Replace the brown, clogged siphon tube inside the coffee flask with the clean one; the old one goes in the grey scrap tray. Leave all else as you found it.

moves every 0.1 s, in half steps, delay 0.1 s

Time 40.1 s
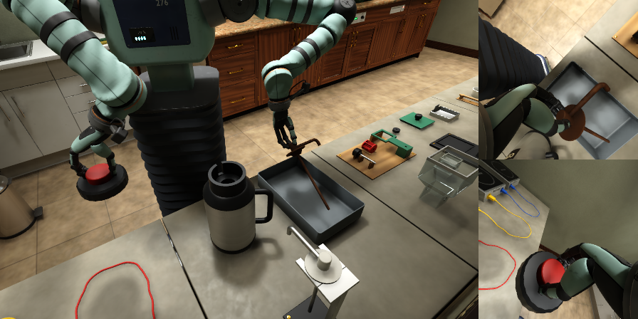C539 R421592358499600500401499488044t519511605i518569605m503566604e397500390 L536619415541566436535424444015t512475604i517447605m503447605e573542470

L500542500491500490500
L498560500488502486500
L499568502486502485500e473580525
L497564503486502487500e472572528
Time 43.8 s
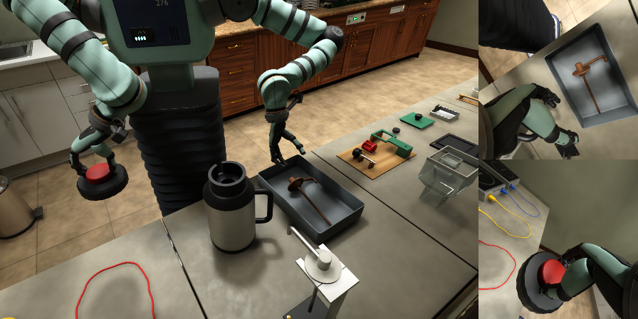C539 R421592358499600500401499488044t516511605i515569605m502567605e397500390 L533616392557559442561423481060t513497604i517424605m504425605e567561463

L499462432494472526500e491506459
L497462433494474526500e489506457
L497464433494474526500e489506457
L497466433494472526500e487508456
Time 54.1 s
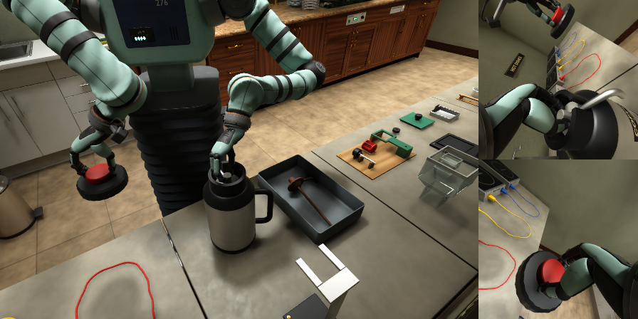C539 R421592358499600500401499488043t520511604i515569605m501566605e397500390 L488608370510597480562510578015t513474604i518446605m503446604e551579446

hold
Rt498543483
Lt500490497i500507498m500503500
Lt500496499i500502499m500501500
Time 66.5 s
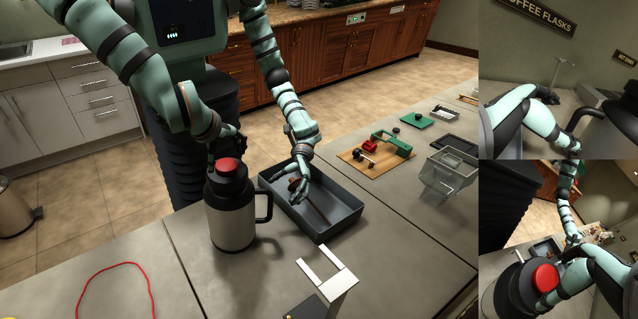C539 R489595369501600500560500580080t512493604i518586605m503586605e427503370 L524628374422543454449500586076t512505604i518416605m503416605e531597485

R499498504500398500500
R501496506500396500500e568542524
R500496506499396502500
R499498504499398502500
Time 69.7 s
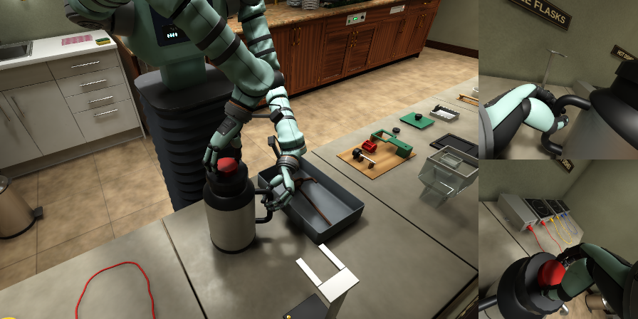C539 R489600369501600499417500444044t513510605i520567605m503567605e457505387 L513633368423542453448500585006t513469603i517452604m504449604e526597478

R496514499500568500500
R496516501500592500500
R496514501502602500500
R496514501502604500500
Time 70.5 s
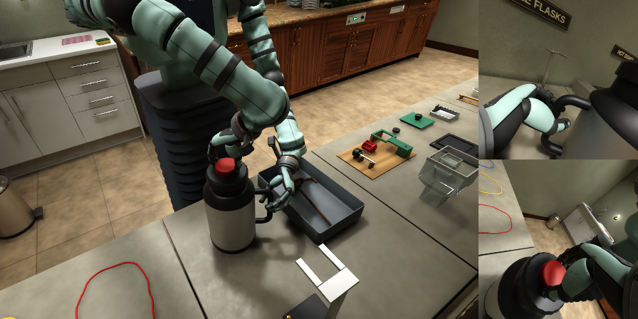C539 R488601369501600499426501567044t512510605i518568605m502567605e449520378 L513633368423542453448500585014t512474604i518448605m503447605e526597478

R498516500502604500500
R498516500500604500500e430504460
R498516500500604500500
R498516500502606500500
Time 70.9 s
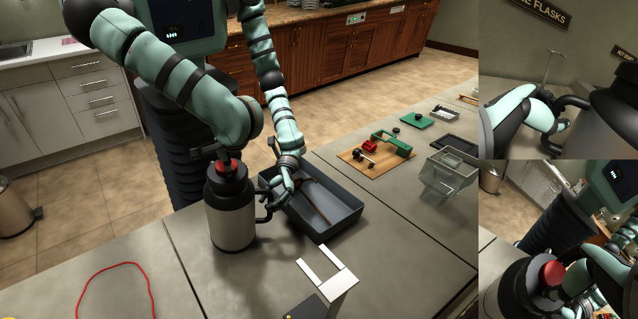C539 R488601369500600499494501600044t511510604i518568605m502567605e434519369 L512633368423542453448500585014t512474604i518448605m503447605e526597478

R498516499502606500500
R498516499502604500500
R498514499502604500500
R498514499502606500500
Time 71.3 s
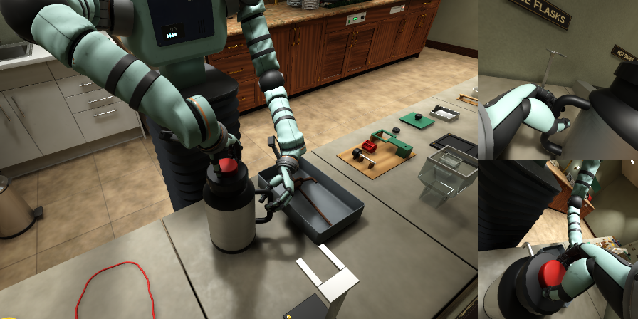C539 R488601369500600499559500581044t511511604i518568605m502568605e421516365 L512633368423542453448500585014t512474604i518448605m503447605e526597478

R500514498502606500500
R500514500502604500500
R500514500502604500500
R500514498502604500500e572454533
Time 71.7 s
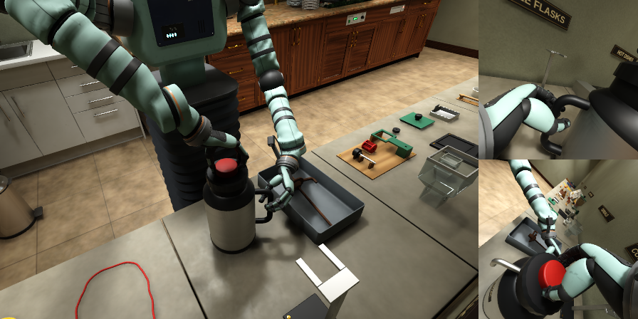C539 R489601369500600500599500516044t511510604i518568605m502568605e418503367 L512633368423542453448500585014t512474604i518448605m503447605e526597478

R499514496500604500500e560482524
R497514497498606500500e534514506
R495514495499606502500e516542490
R492514494500602502500e510560483
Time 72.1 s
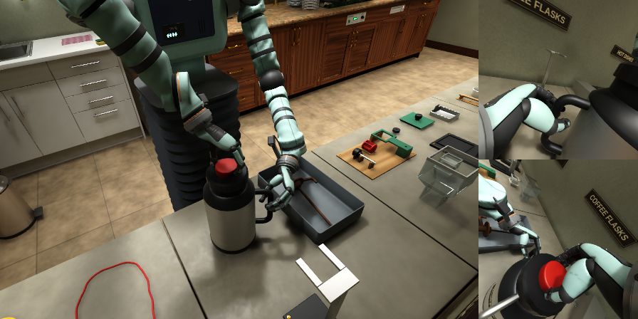C539 R489601370502600500581499442044t505511604i519566605m503568605e429497373 L513633369422542453448500585014t512474604i518448605m503447605e526597478

R488514495502586501500t514544484e511562485 Lm500501500
R487514497502566501500e519542495
R485514500500540502500t518542486i496473491 L499498496m500504499
Rt521539489i496476493m499485497 L503498495i500501500
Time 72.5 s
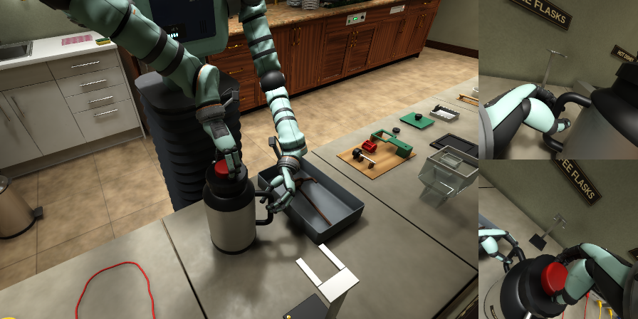C539 R490601369501600499534499406040t494513601i521563605m505569605e432506371 L513633368422542453448500586016t512474604i518447605m503444606e526597478

Rt521534493i496480495m499487498 L501498498m500505498
Rt521529495i496483496m499489498 Lm500506498
R487514499505506503500t520526497i495486497m498490499 Li500501500
Lm500506497
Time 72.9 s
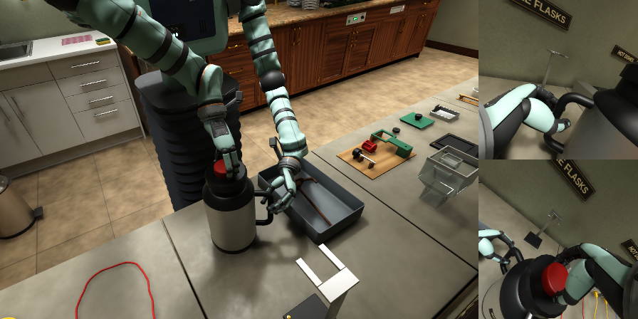C539 R490601369501600498528498404040t493513601i522563605m505569605e433506371 L514633367422542453448500586015t512474604i518447605m503445606e526596477

Rt520529495i495483496m498489498 Lm500506497
Rt520534493i495481496m499487498 Lm500507497
R487516497t520538490i495478494m499486497
Rt521541488i495476493m499485497
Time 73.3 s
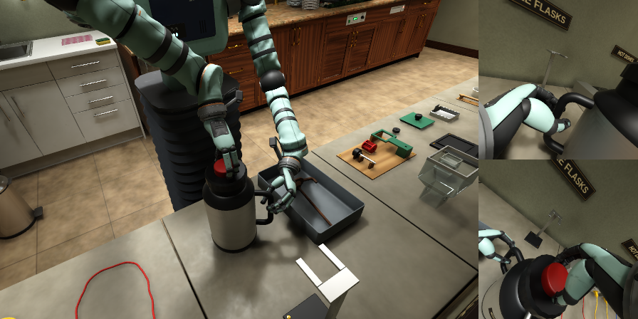C539 R490601369502600498528498404041t493512601i522563604m505569605e433506371 L514633367422542453448500586015t512474604i518448606m503446606e526596477

hold
Rt516532494i496482496m499488498 L498500499t500503500i500497500m500504497
R486514495t506511500i498494499m500496499 Lt500508500i500491500m500497498
R486512495t500499500i500501500m500501500 Lt500513500i500486500m500489498
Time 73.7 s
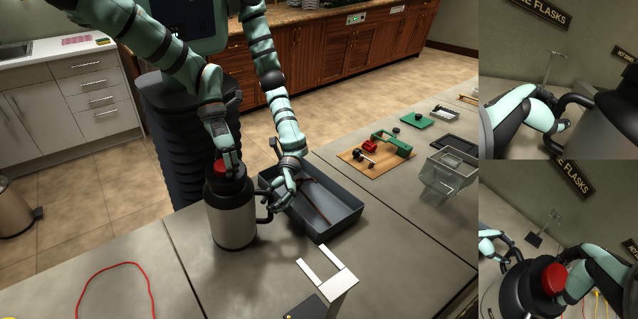C539 R490601370502600498528498404041t493512601i522562604m505568605e433506371 L514633367422542453448500586016t512475604i518446605m503447605e526596477

R488510495i500502500m500502500 Lt500517500i500483500m501485499
R491502496t501499500i500503501m500503501 L500496502t500519500i500482500m501477500
R491486498t501499500i500504501m500503501 L515488511t500517500i500485500m500481502
R492466500t504494500i499507501m499507500 L532478521
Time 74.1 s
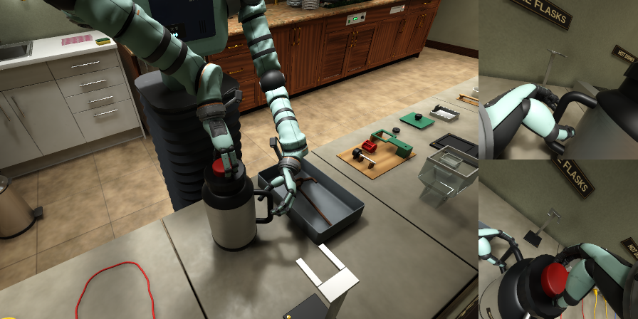C539 R489601369501600499527499404044t492509601i523563604m505570605e433505371 L514633367423542453448500586048t512491605i518429606m504432604e526596477

R493442506500498498500t511490502i497512500m499511500 L550464535e551492537
R490432511497494497500t514487503i497516501m499515500 L563450544e561488544
R478446518492484494500t513486502i497515500m499513500 L565440545
R465464525489474490500t509488500i498510500 L562438540
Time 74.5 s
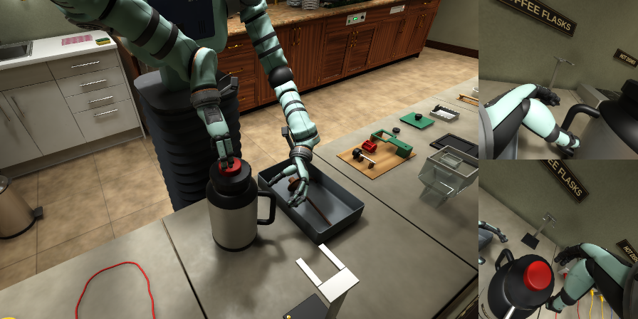C539 R487591369502600499529498404065t502501603i520576605m505581605e428497372 L524627373423543453448500585070t512502605i518420606m503420605e536595485

R459476527489470488500t506493500i498507499m499504500e433504482 L547446529
R457482526488470486500i499504499e426522478 L530460519
R458484521486470487500t502499500e430524483 L513478509
R462486520489472488500
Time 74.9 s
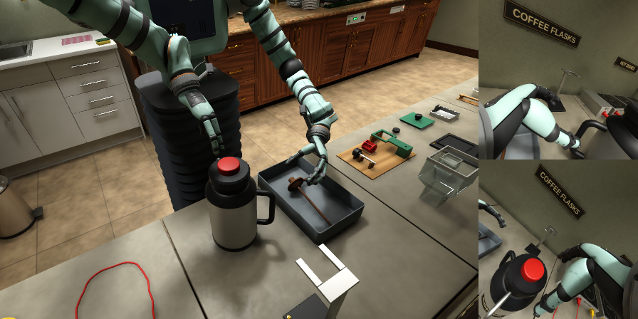C539 R479584375513599490550485415080t511490603i518588605m504590605e410498368 L536615380423543453448500585070t512502605i518420606m503420605e546591493

R470490520492480492500t501500500
R481490515495486495500e464516497
R492494508497492497500e474514496
R497498505
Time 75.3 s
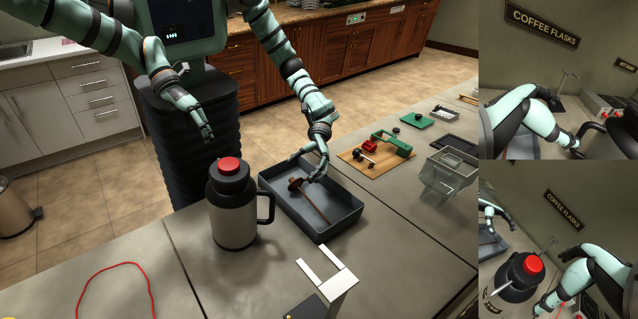C539 R473582378520597487560477424080t512490603i518589604m503590605e401501367 L536615380423542453448500585070t512502605i518420606m503420605e546591493

hold
hold
hold
hold
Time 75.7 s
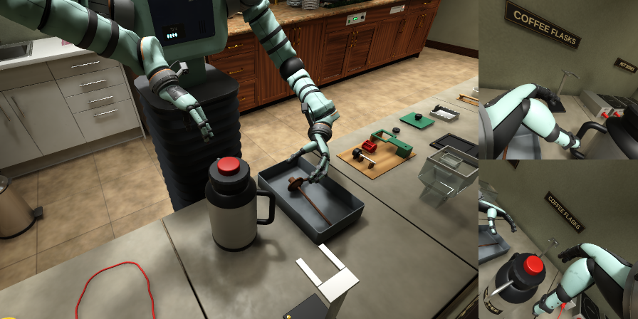C539 R474582378521597487561477424080t513489603i518589604m503590605e401501367 L536615380423542453448500585070t512502605i518420606m503420605e546591493

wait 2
L499496502
R500498502
L499498502
hold
R499496502
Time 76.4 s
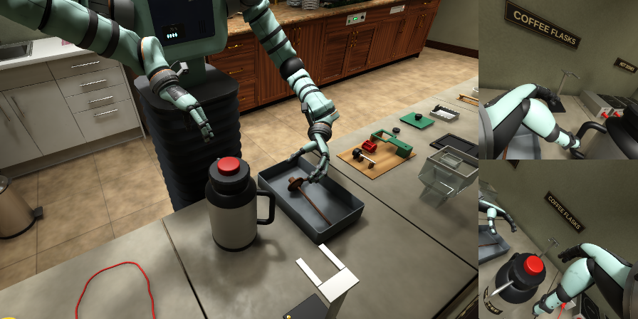C539 R474582378521597487561477424080t513489603i518589604m503590605e402501367 L536615380423542453448500585070t512502605i518420606m503420605e546591493

L499496502
hold
hold
hold
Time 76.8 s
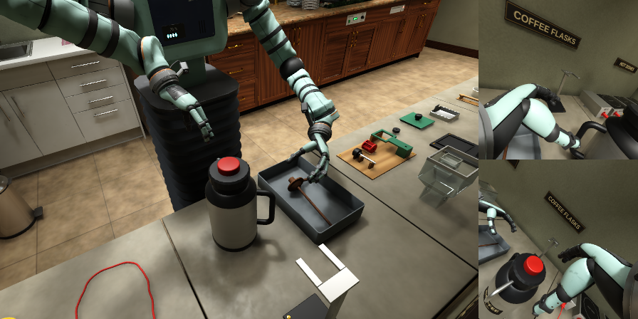C539 R474582378521597487561477424080t513489603i518589604m503590605e401501367 L536615380423542453448500585070t512502605i518420606m503420605e546591493

hold
hold
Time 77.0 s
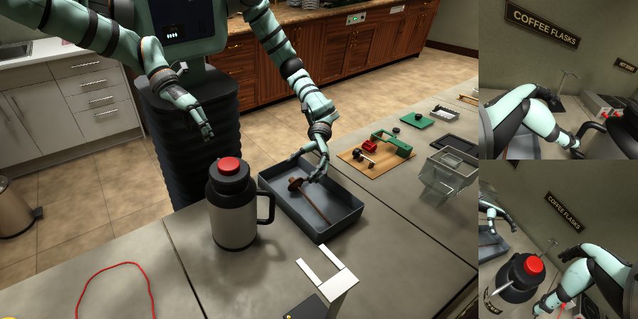C539 R474582378521597487561477424080t513489603i518589604m503590605e401501367 L536615380423542453448500585070t512502605i518420606m503420605e546591493

hold
hold
hold
hold
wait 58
done
